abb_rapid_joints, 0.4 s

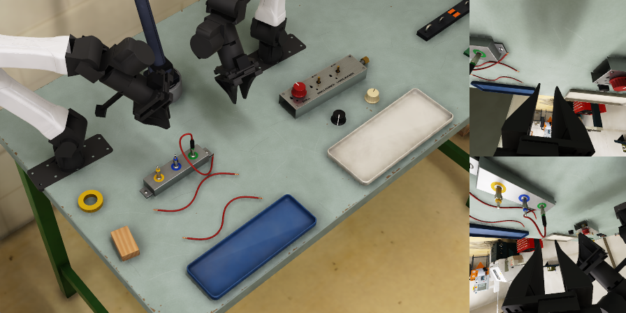R joints 52 -43 136 41 87 -2, 198 -112 1004, 40 59 -70, -82 57 1, 24. L joints 68 -13 122 56 120 60, 205 87 962, 55 -1 -83, 5 100 2, 26. Camera 1211 -667 2318, -50 37 -78, 59 80 0
T_ROB_R: MoveAbsJ [52.0,-42.5,135.7,41.2,87.1,-2.0], vmax, fine, tool0;
T_ROB_R: g_MoveTo 24.0;
T_ROB_L: MoveAbsJ [67.8,-13.2,122.1,56.1,120.5,60.5], vmax, fine, tool0;
T_ROB_L: g_MoveTo 25.8;

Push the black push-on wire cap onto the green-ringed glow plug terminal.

Stop;
